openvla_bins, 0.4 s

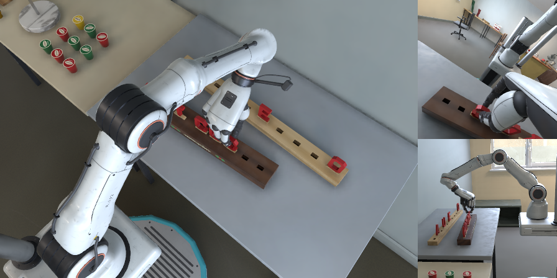R 67 -4 1019, 6 50 86, -64 68 -35, 2, tips 22 49 176, 23 81 178, 9 63 89, -15 61 79, -31 59 72. Base. Camera 1035, -2 -43 -90

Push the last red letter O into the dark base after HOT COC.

135 120 108 130 126 120 34 127 120 128 126 137 128 128 127 136 128 125 133 128 125 132 128 128 128
